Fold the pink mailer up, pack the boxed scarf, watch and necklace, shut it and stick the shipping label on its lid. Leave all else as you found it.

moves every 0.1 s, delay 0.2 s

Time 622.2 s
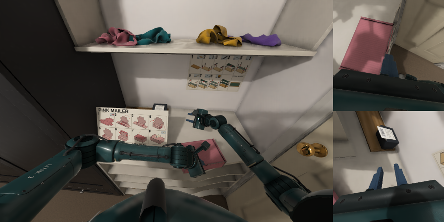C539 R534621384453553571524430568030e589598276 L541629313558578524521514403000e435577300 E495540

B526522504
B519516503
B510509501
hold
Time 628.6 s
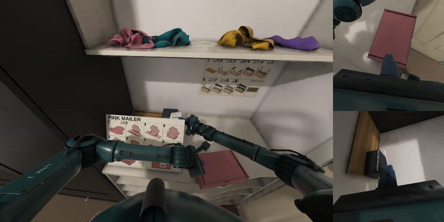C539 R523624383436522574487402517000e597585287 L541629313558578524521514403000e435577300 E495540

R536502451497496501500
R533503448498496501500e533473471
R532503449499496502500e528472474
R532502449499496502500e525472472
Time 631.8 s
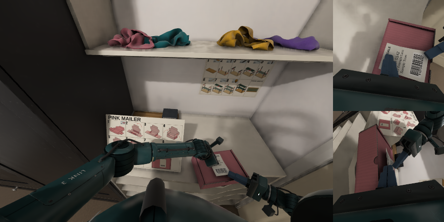C539 R574642307422521559489403521000e630559252 L565644329558578524521514403000e464578296 E495540

hold
R500497500500500500516
R500495500
R500496500
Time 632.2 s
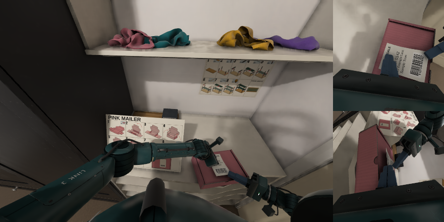C539 R574642307422521559489403521000e630559252 L565644329558578524521514403000e464578296 E495540

R502498499
R509499494
R516498489
R520495485
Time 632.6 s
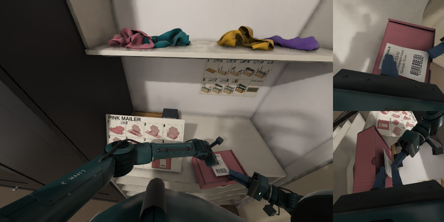C539 R574640307422521559489403521016e630558252 L565644329558578524521514403000e464578296 E495540

R519495485
R513497491
hold
hold
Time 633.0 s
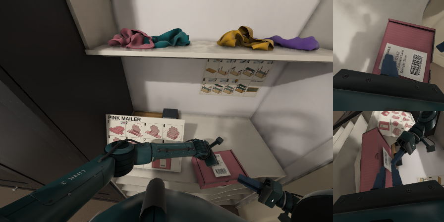C539 R582638301422521559489403521016e632554250 L565644329558578524521514403000e464578296 E495540

hold
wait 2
R500501501
hold
hold
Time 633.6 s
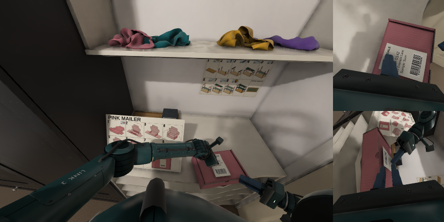C539 R583638300422521559489403521016e632553250 L565644329558578524521514403000e464578296 E495540

hold
R500502489501500501500 L500495497
R499503477502500503500 L501488491
R499503472502500504500 L503488479
R498503472503500504500 L504496469
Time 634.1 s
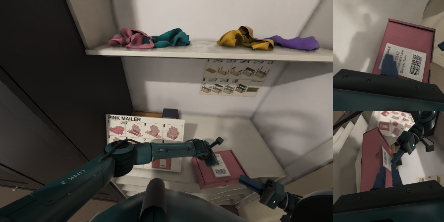C539 R583639299422521559490403520016e632554250 L565643328558578524521514403000e464578296 E495540

R498504473503501503500 L503509477
R499504473503501503500 L501517492
R498504473503500504500e497510498 L500513499
R498503475502500503500e497511499
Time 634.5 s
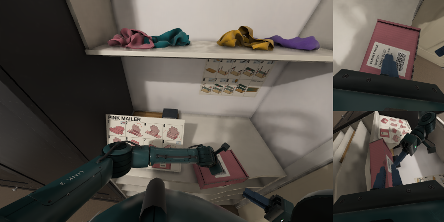C539 R582640286422514561495402517016e631557248 L566642318558578524521514403000e462580295 E495540

R499502485502500502500
hold
hold
hold
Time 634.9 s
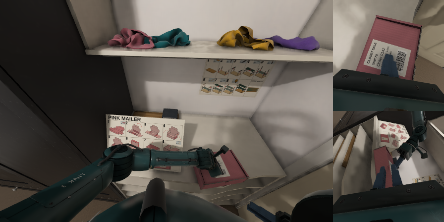C539 R581641277422508561500401513016e630561247 L566644318558578524521514403000e463581294 E495540

L500495497
L501488492
L503488481
L504496471e501504497
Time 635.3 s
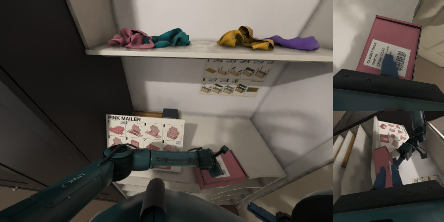C539 R581641276421508561500401513016e630562247 L566643317558578524521514403000e462581294 E495540

L503509478
L502516492
L500513500
hold
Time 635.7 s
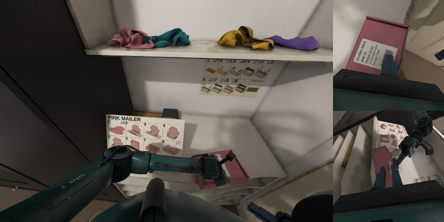C539 R581641277421508561500401513016e630562247 L567642308558578524521514403000e462583293 E495540

hold
L498484500
L496464498
L489456492
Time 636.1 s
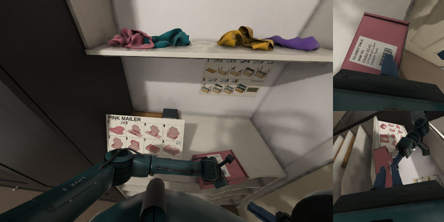C539 R581641277421508561500401513016e630562247 L568644308558578524521514403000e463584292 E495540

L480461485500500500540e478487514
L473467480
L472473480
L482484487
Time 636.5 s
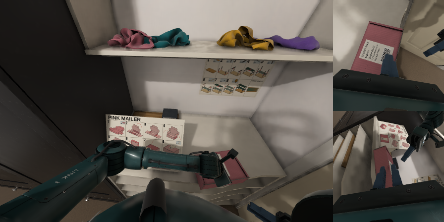C539 R581641276421508561500401513016e630562247 L562628304558578524521514403000e456579297 E495540

hold
hold
hold
hold
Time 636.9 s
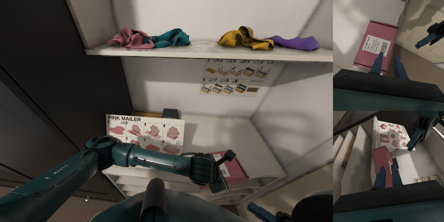C539 R581641276421508561500401513016e630562247 L555621299558578524521514403033e449577300 E495540

hold
L500500500
hold
hold
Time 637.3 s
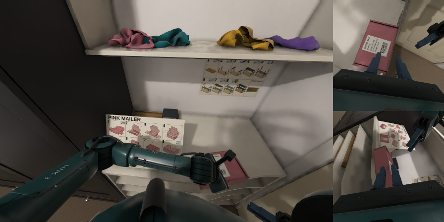C539 R581641276421508561500401513016e630562247 L555621299558578524521514403040e449577299 E495540

hold
hold
hold
hold
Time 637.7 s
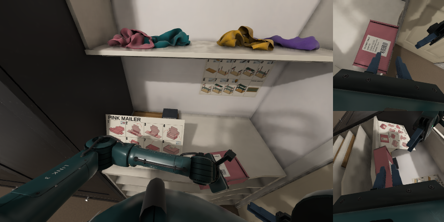C539 R581641276421508561500401513016e630562247 L555621299558578524521514403040e449577300 E495540

done
